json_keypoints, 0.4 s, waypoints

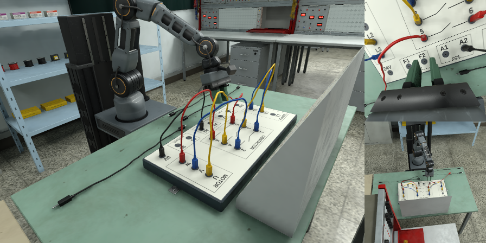R 498 89 110, 35 -6 -94, -18 -98 0, 22. Base. Camera 906 -588 431, -59 66 -46, 76 64 -5
{"arm": {"points": [456.2, 97.0, 222.5, 501.6, 110.1, 110.2, 493.9, 68.9, 110.1]}, "base": [0.0, 0.0, 0.000]}

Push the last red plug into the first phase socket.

{"arm": {"points": [425.6, 135.7, 253.9, 444.5, 154.3, 134.4, 429.0, 109.0, 134.5]}}
